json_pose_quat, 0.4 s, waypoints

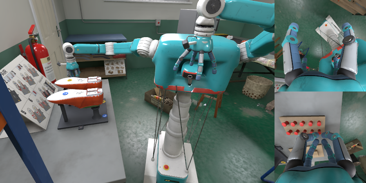R 15 -792 67, -1 0 -100, -85 53 1, 14, tips 0 -14 123, 13 0 123, 0 14 123, -14 0 123. L 350 -56 326, 0 0 -100, 0 -100 0, 126, tips 0 73 123, 73 0 123, 0 -73 123, -73 0 123. Base. Camera 911 -198 535, -85 -12 -51, -16 99 2
{"right": {"position": [0.015, -0.792, 0.067], "rotation": [0.005, 0.486, -0.874, -0.002], "gripper": 0.014, "thumb": [0.000, -0.014, 0.123], "index": [0.013, 0.000, 0.123], "middle": [0.000, 0.014, 0.123], "ring": [-0.014, 0.000, 0.123]}, "left": {"position": [0.350, -0.056, 0.326], "rotation": [0.000, 1.000, 0.000, -0.001], "gripper": 0.126, "thumb": [0.000, 0.073, 0.123], "index": [0.073, 0.000, 0.123], "middle": [0.000, -0.073, 0.123], "ring": [-0.073, 0.000, 0.123]}, "base": [0.000, 0.000, 0.000]}

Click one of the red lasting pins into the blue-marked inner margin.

{"right": {"position": [0.019, -0.795, 0.040], "rotation": [0.001, 0.493, -0.870, 0.001], "gripper": 0.015, "index": [0.014, 0.000, 0.123], "ring": [-0.014, 0.000, 0.124]}}
